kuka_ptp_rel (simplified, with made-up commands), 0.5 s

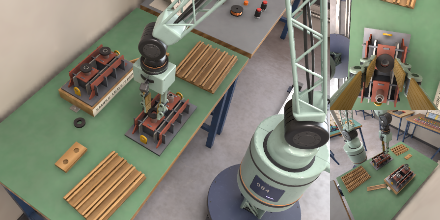R joints 68 16 129 0 35 -68, 224 -493 965, 0 0 -100, -1 -100 0, 46. Torso joints 21. Base. Camera 878 -60 2001, -52 -31 -80, -54 84 3

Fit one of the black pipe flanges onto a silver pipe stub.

PTP_REL {A1 -0.03, A2 0.89, A3 0.68, A4 0.00, A5 -1.59, A6 0.03}
GRIP(35.9)
